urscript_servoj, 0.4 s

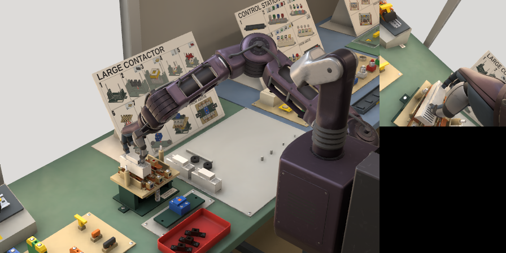R joints 118 5 -115 91 80 -64 91, 540 85 144, 0 1 -100, 100 0 0, 26, tips 13 11 105, 13 62 105, 6 38 52, -9 36 47, -18 35 42. Torso joints 606. Base. Camera -394 896 979, 58 -63 -52, -74 -67 -1
servoj([2.0630, 0.0868, -2.0070, 1.5833, 1.3924, -1.1194, 1.5801])
rq_move(172)
set_thumb([0.013, 0.011, 0.105])
set_index([0.013, 0.062, 0.105])
set_middle([0.006, 0.038, 0.052])
set_ring([-0.009, 0.036, 0.047])
set_little([-0.018, 0.035, 0.042])
set_torso([0.606])
set_base([0.000, 0.000, 0.0000])

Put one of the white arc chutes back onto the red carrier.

servoj([2.0453, 0.0830, -2.0164, 1.5839, 1.3686, -1.1111, 1.6019])
rq_move(220)
set_thumb([0.014, 0.031, 0.101])
set_index([0.015, 0.044, 0.101])
set_ring([-0.009, 0.036, 0.046])
set_base([0.000, 0.000, -0.0002])
